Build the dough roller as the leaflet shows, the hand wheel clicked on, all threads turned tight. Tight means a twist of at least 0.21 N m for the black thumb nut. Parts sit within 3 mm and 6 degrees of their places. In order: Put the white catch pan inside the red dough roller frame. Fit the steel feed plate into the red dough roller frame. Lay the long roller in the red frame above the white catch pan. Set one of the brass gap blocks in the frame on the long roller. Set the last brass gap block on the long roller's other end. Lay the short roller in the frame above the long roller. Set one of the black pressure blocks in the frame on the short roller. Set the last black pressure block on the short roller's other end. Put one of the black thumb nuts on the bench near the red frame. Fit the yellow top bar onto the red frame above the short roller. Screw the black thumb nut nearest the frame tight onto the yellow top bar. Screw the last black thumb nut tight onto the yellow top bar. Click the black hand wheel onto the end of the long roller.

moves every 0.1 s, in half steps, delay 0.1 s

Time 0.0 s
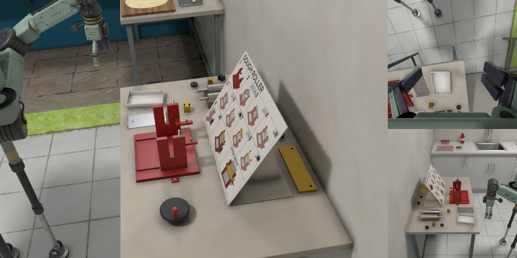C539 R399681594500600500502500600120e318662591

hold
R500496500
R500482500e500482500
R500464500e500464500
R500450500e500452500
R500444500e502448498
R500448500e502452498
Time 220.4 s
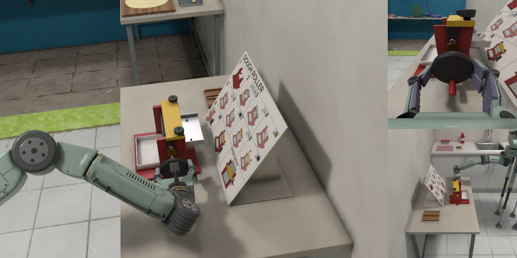C539 R473707462486529595599500515082e402648418

R498500512
R498500512
R498500510
R498500510
R499500506
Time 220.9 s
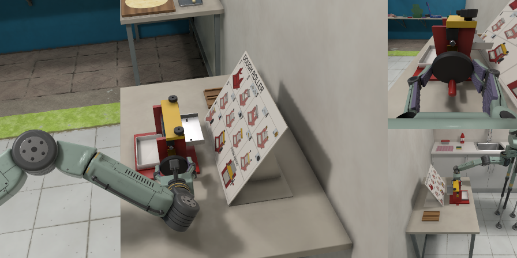C539 R472707465486529595599500515082e401649420

R499500506
R499500506500500500500
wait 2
R500500500
R501500496
R501500494
R501500494
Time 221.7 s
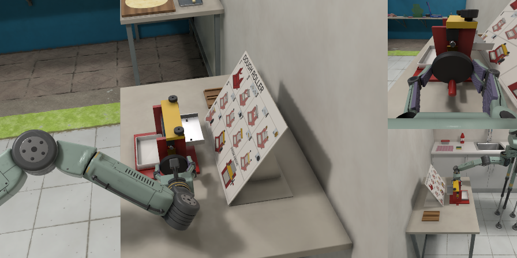C539 R472706465486530594599500515082e400649421

R501500494
hold
hold
hold
R501500496500500500514
hold
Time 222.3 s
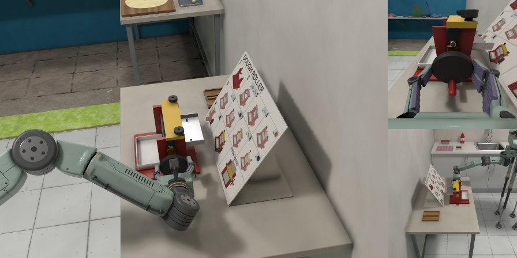C539 R472706465486530594599500515083e400649421

hold
hold
hold
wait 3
R503494480
R506486458
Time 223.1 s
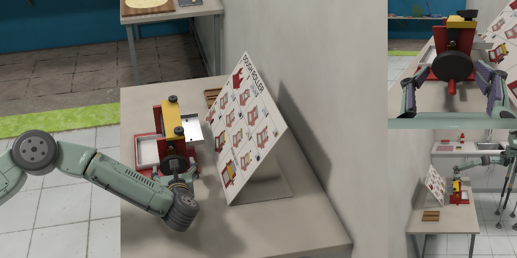C539 R472706464486529594599500515096e401649420

R512466437
R513444427
R509422441
R504412458e498450475
R504420476e495454479
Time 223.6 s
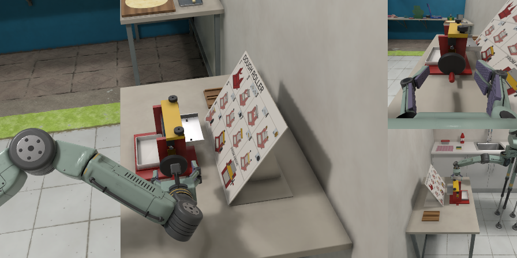C539 R475694449486530594599500515096e402641415

R502442484
R501472494
hold
hold
hold
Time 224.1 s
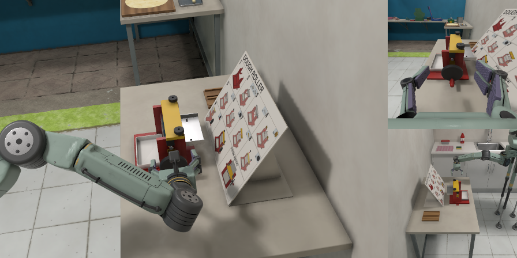C539 R475683446486530594599500515096e401637413

hold
R500500500
hold
hold
hold
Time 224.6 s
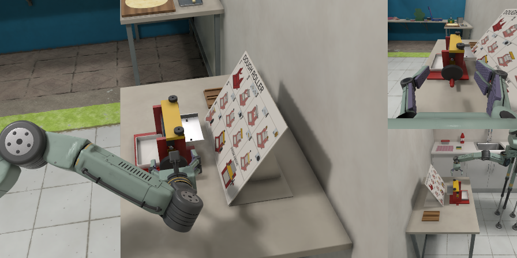C539 R475684446486530594599500515096e401637413

hold
hold
hold
hold
hold
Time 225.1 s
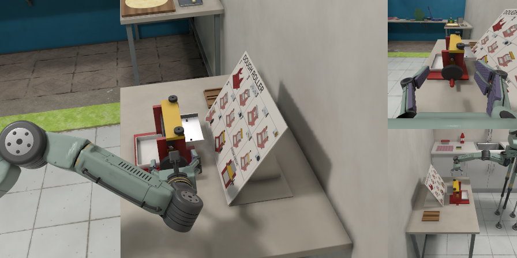C539 R475684446486530594599500515096e401637413

done
